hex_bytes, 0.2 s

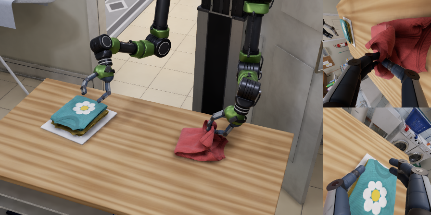R -283 1141 1681, -39 50 -77, -83 -56 5, 54, tips 0 -36 145, 12 35 146, -12 35 147. L 209 1185 1521, -76 63 14, 57 76 -32, 0, tips 0 17 143, 12 0 145, -12 -1 145. Base. Camera 1293, 1 58 81, 100 -1 0

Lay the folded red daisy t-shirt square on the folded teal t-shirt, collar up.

7F77FE80680080080090280080080080080080080080080080380580F85D7FF7E9FFF800800800800800800800800800800800800
